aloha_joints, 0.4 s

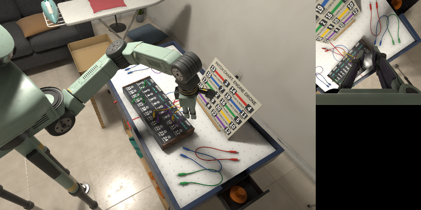R joints 0 108 68 93 81 106 -33, 583 -389 1044, 19 -10 -98, -88 -46 -12, 21. Torso joints 604. Base. Camera 151 -593 1660, 47 41 -78, 66 -75 0
[-0.004, 1.892, 1.181, 1.623, 1.419, 1.852, -0.584, 0.17, 0.604, 0.000, 0.000, 0.000]

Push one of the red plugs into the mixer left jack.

[-0.188, 1.894, 1.235, 1.506, 1.400, 1.829, 0.246, 0.17, 0.604, 0.000, 0.000, 0.000]
